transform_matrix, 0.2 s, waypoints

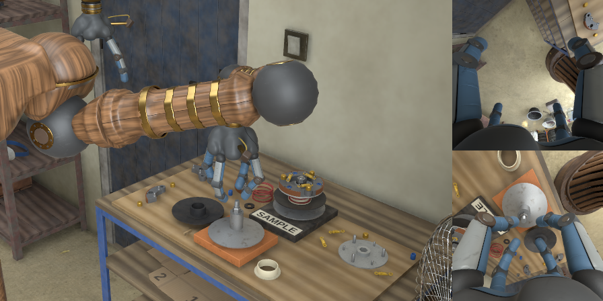R 474 -406 161, 0 0 -100, 0 100 0, 55, tips 0 -38 179, 37 0 179, 0 37 179, -37 0 179. L 664 187 312, 0 0 -100, 0 -100 0, 195, tips 0 110 179, 110 0 179, 0 -110 179, -110 0 179. Camera -689 -1043 900, 79 44 -43, 50 -87 2
right matrix: -1.000 -0.001 -0.001 0.474 -0.001 1.000 -0.002 -0.406 0.001 -0.002 -1.000 0.161; gripper: 0.055; thumb: 0.000 -0.038 0.179; index: 0.037 0.000 0.179; middle: 0.000 0.037 0.179; ring: -0.037 0.000 0.179
left matrix: 1.000 0.000 -0.002 0.664 0.000 -1.000 0.003 0.187 -0.002 -0.003 -1.000 0.312; gripper: 0.195; thumb: 0.000 0.110 0.179; index: 0.110 0.000 0.179; middle: 0.000 -0.110 0.179; ring: -0.110 0.000 0.179

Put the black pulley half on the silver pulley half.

right matrix: -1.000 -0.001 -0.005 0.492 -0.001 1.000 0.001 -0.366 0.005 0.001 -1.000 0.168; gripper: 0.057; thumb: 0.000 -0.037 0.178; index: 0.038 0.000 0.179; middle: 0.000 0.038 0.178; ring: -0.037 0.000 0.178
left matrix: 1.000 0.000 -0.002 0.664 0.000 -1.000 0.002 0.187 -0.002 -0.002 -1.000 0.312
